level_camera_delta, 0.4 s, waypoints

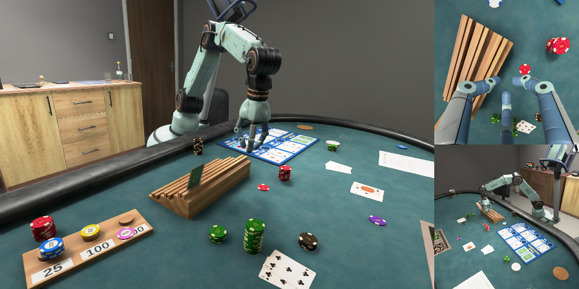R 114 250 667, -4 100 6, 79 7 -61, 24, tips 0 -20 147, 17 10 147, -17 10 147. Base. Camera 1148, 2 35 94, 100 -5 0

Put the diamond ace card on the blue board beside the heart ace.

R401475394489497488499t500500500i500500500m500500499 B500500500
